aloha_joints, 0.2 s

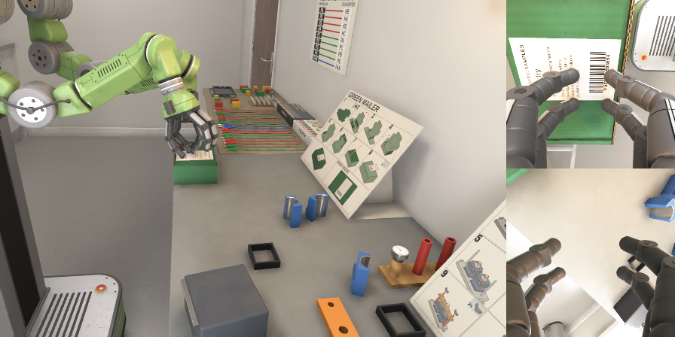R joints -7 -29 82 69 29 -125 75, 525 -210 1014, 37 -21 -91, 78 -45 42, 60, tips 18 -38 147, 18 38 147, -18 38 147, -18 -38 147. L joints -26 -2 65 46 53 -139 79, 497 -6 933, 0 0 -100, -100 0 0, 25, tips 18 21 147, 18 -20 147, -18 -20 147, -18 20 147. Torso joints 747. Base. Camera 502 -1075 1353, 18 89 -41, 98 -17 7
[-0.456, -0.032, 1.132, 0.800, 0.930, -2.433, 1.385, 0.20, 0.018, 0.021, 0.147, 0.018, -0.020, 0.147, -0.018, -0.020, 0.147, -0.018, 0.020, 0.147, -0.114, -0.508, 1.428, 1.203, 0.512, -2.185, 1.311, 0.48, 0.018, -0.038, 0.147, 0.018, 0.038, 0.147, -0.018, 0.038, 0.147, -0.018, -0.038, 0.147, 0.747, 0.000, 0.000, 0.000]

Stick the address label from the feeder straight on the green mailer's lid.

[-0.375, -0.108, 1.276, 0.807, 1.071, -2.502, 1.380, 0.46, 0.018, 0.037, 0.147, 0.018, -0.038, 0.147, -0.018, -0.038, 0.147, -0.018, 0.037, 0.147, -0.116, -0.519, 1.433, 1.213, 0.513, -2.188, 1.314, 0.48, 0.018, -0.038, 0.147, 0.018, 0.038, 0.147, -0.018, 0.038, 0.147, -0.018, -0.038, 0.147, 0.747, 0.000, 0.000, 0.000]
